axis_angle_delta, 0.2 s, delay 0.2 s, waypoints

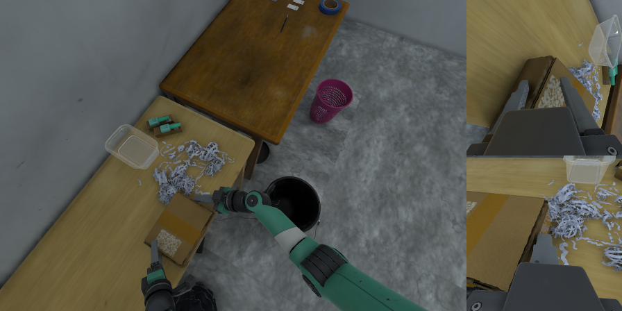R 419 42 832, 46 69 -56, 75 -64 -18, 0. L 311 220 851, 70 9 -71, 71 -18 68, 49. Base. Head -24 69. Camera 251 -23 1587, 33 -15 -93, -41 -91 0

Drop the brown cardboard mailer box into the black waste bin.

right position: -1.8 -0.1 2.9; rotation: 0.26 0.36 0.90 1.9
left position: 0.0 -0.9 3.2; rotation: -0.74 -0.64 0.17 1.3; gripper: 4.8
base: 0.0 0.0 0.0
head: -0.9 0.0
